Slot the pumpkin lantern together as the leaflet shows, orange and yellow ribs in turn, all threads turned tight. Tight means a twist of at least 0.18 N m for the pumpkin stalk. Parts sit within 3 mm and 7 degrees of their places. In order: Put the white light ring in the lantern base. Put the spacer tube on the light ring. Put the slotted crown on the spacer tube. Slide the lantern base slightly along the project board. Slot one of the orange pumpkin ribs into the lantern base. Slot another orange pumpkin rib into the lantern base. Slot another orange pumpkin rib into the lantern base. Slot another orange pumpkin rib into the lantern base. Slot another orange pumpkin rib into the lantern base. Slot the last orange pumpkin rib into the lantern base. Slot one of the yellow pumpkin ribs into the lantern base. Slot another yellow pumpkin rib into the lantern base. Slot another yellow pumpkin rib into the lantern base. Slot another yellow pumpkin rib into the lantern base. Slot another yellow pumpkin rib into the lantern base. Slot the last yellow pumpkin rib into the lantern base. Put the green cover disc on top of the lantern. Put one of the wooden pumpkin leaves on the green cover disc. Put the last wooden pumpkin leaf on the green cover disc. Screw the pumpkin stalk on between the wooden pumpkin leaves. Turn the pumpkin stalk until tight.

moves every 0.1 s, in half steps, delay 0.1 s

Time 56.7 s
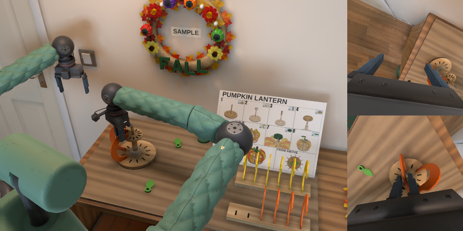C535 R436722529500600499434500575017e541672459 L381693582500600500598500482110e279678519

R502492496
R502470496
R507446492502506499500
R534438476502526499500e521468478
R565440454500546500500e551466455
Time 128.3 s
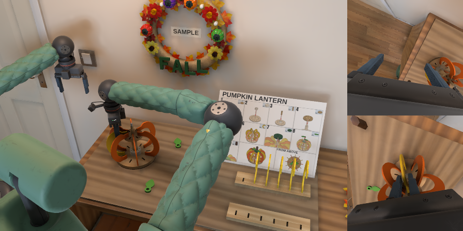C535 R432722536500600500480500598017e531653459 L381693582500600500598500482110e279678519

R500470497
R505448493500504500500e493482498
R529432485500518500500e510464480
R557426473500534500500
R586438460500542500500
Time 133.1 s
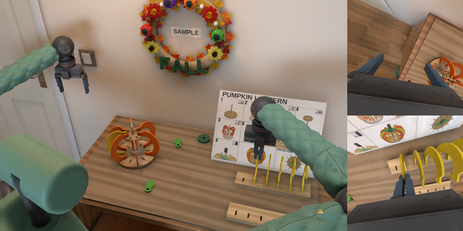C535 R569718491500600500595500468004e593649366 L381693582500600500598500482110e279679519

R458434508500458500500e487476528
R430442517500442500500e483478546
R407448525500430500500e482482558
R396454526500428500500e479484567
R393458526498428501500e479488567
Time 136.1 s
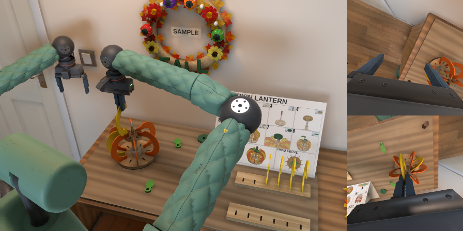C535 R442682525500600500405500532004e542641447 L381693582500600500598500482110e279678519

hold
hold
hold
R499524496
R498554494
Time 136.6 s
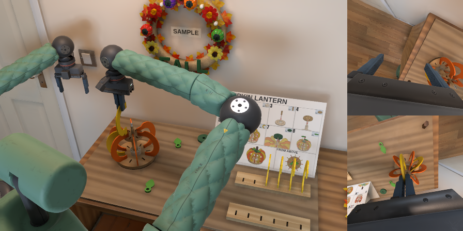C535 R442682525500600500405500532004e542641447 L381693582500600500598500483110e279678519

R501582494e504542518
R502594496
R502600496
R500594497e503556520
R500578497e498540517
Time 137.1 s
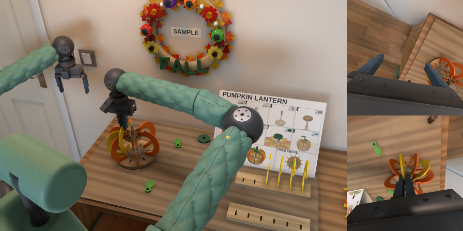C535 R442707524500600500405500532004e545652450 L381693582500600500598500482110e279678519

R499560496e495534517
R499530496e496528514
R500506497
hold
hold
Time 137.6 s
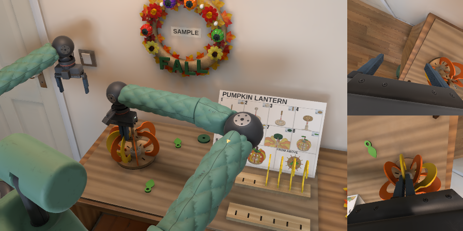C535 R442718524500600500405500532004e546658451 L381693582500600500598500482110e279679519

hold
R503500498
R503504498
R503512498
R500516497
R500512497
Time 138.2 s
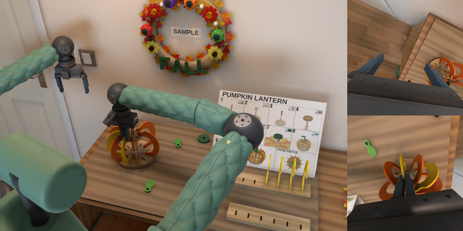C535 R442720524500600500405500532004e546659451 L381693582500600500598500482110e279678519

hold
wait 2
R499500496
R500502497500500500513
R500502497
hold
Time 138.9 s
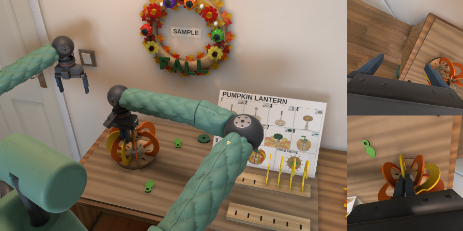C535 R442722524500600500405500532004e546661452 L381693582500600500598500482110e279679519

hold
R500492497
R502470496
R509446495e496478495
R542436485
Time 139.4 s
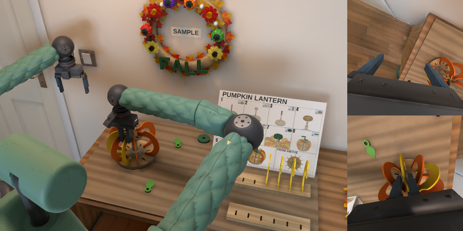C535 R442720524500600500405500532017e546660452 L381693582500600500598500482110e279679519

R579440474
R607452464e566492438
R620460461500500500509e571496429
R626468462e571506426
R626478462e570516424
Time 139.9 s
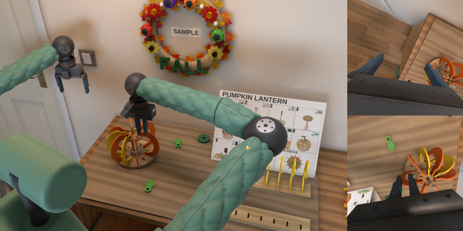C535 R464706518500600500405500532017e561654436 L382693582500600500598500482110e279678519

R628490462e566520422
R630502464e564524419
R632510464e559530420
R631512463e555534421
R628512462e546532426
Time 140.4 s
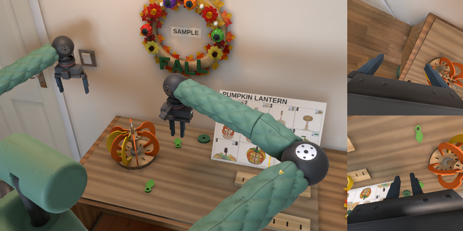C535 R499705509500600500405500532026e581659411 L381693582500600500598500482110e279679519

R627508464e542528424
R627504464e536526426
R631502463e533528426
R631502463e527524431
R633502462e524522430
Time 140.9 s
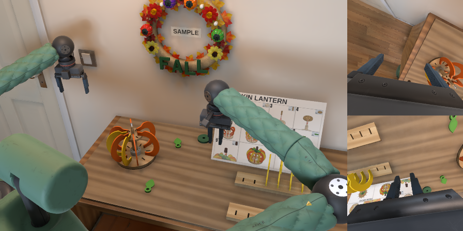C535 R534707499500600500405500532026e593666387 L381693582500600500598500482110e279679519

R628504462e519520440
R627506464e517524444
R608504469e511518459
R596504473e508516468
R571502480e505512483
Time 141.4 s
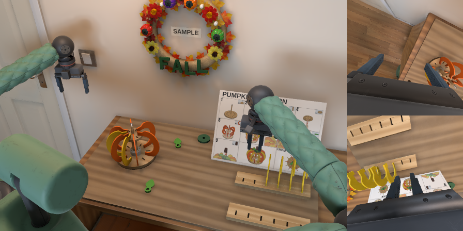C535 R568709490499600500405499532026e598671368 L381693582500600500598500482110e279679519

R553500483e503508490
R528500490500498500500
hold
hold
hold
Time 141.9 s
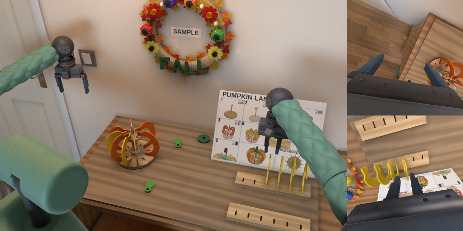C535 R580710487499600500405499531026e599672363 L381693582500600500598500482110e279679519

hold
hold
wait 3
R499522496
R499546496
R500554497
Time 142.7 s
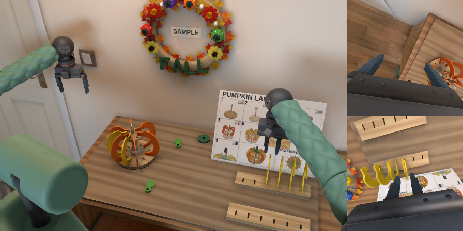C535 R580711487500600500405500531026e599673363 L381693582500600500598500482110e279679519

R500542497
R498526497
R499508496502500499474
R500500497
R500498497500500500500
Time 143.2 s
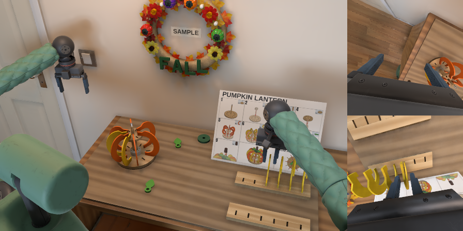C535 R580722487500600500405500531026e600677362 L381693582500600500598500482110e279679519

hold
hold
hold
R500494497
R500472497e497486512
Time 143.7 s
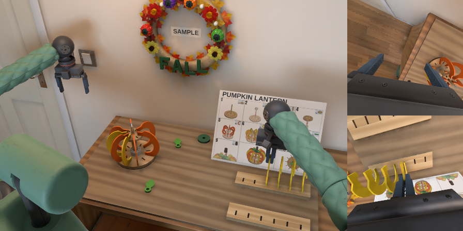C535 R580722487500600500405500531004e600678362 L381693582500600500598500482110e279679519

R496448498500504500500e495478517
R474432505500518500500e493472526
R448430515500532500500e489468541
R420434525500544500500e485462558
R398446532500550500500e482466568
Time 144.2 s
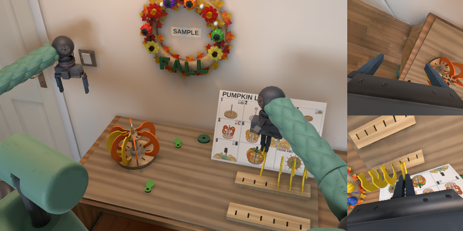C535 R572707490500600500411500547004e599671366 L381693582500600500598500483110e279679519

R388452535500552500500e477464577
R385456535500554500500e474462579
R383462536500558500500e469460580
R383470536501562502500e465458581
R383474536501562502500e460462585
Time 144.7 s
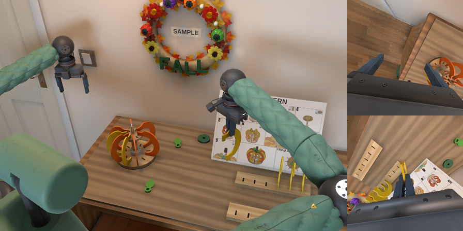C535 R541696500500600499446501584004e592659383 L381693582500600500598500482110e279679519

R382478537500564500500e457464587
R379480537500564500500e450460588
R380478536501560502500e446460586
R383474536501558502500e440460586
R382474537501558502500e433458586
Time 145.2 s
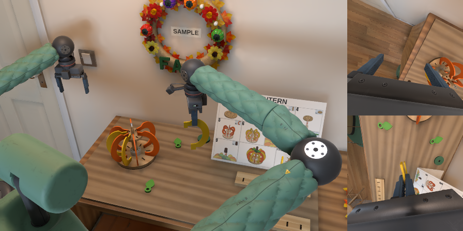C535 R508691511500600500501500600004e580647404 L381693582500600500598500482110e279679519

R382474537500560500500e426456584
R379474537500564500500e418454583
R385476535500564500500e417458576
R388478532503562500500e416462571
R403480528503548500500e424470562
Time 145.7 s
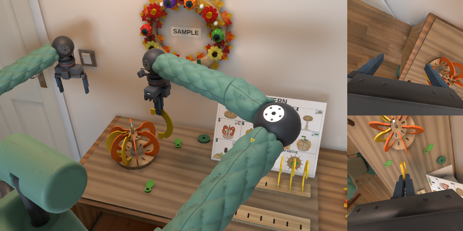C535 R476685522500600499556501583004e560633423 L381693582500600500598500482110e279679519

R422484524501534502500e432478553
R438488518501522502500
R456490512500514500500
R478492505
hold
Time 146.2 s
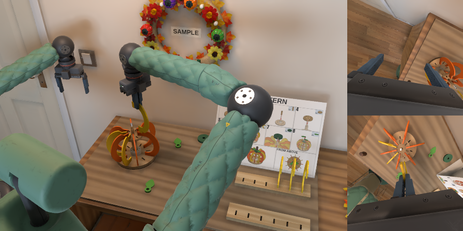C535 R458682528500600499575500566004e545625434 L381693582500600500598500482110e279678519

R502496496501500502500
hold
hold
hold
hold
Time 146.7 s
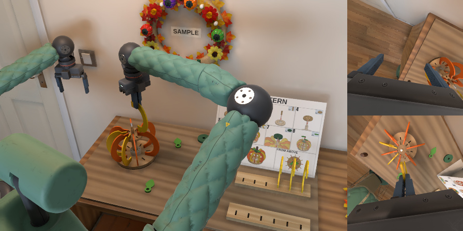C535 R458682528500600500575500566004e544625434 L381693582500600500598500482110e279678519

R500498497
hold
hold
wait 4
R502524496
R503554495e503528520
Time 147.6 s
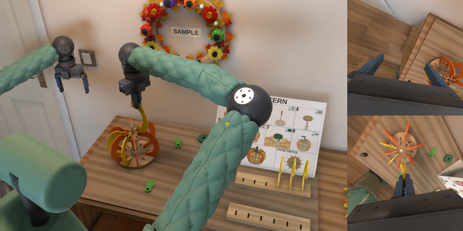C535 R458682528500600500575500566004e544625434 L381693582500600500598500482110e279678519

R505582496500502500500e504538525
R502594496e505546529
R500600497e505552532
R500594497e504550530
R500578497e501544527
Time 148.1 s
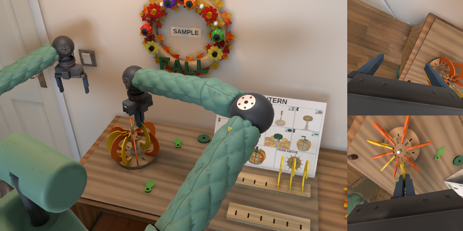C535 R458707528500600500576500565004e547634438 L381693582500600500598500482110e279678519

R499560496
R500530497
hold
hold
hold
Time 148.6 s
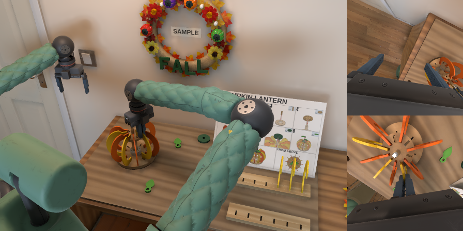C535 R458718528500600500576500566004e548640441 L381693582500600500598500482110e279678519

R500510497
R500522497
R500516497
hold
hold
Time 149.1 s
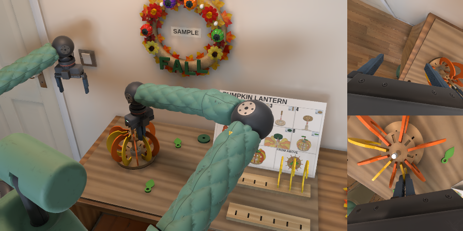C535 R458721528499600500575500566004e549642441 L381693582500600500598500482110e279678519

hold
hold
R500500497
R500504497500500500513
hold
hold
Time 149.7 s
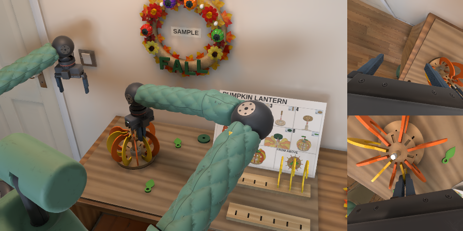C535 R458722528499600500576501566016e549642442 L381693582500600500598500482110e279678519

hold
R500492497
R502472496e490492503
R509450493502502499500
R544442481502512499500
R582450466500522500509e546486448
